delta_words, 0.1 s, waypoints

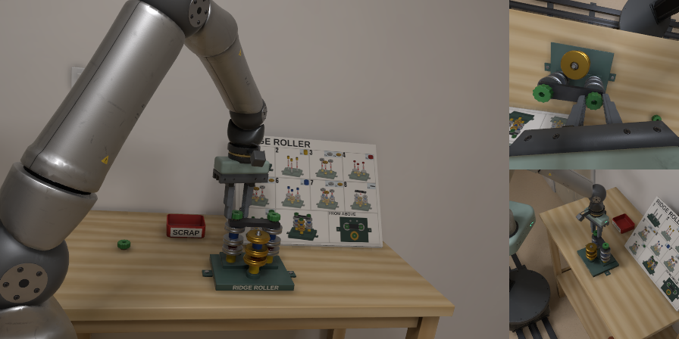R -1 335 912, 0 100 0, -90 0 -43, 29. Base. Camera 1319, 3 25 97, 99 -12 0

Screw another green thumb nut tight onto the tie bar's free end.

R up 1 cw 39 close 11 B500500500
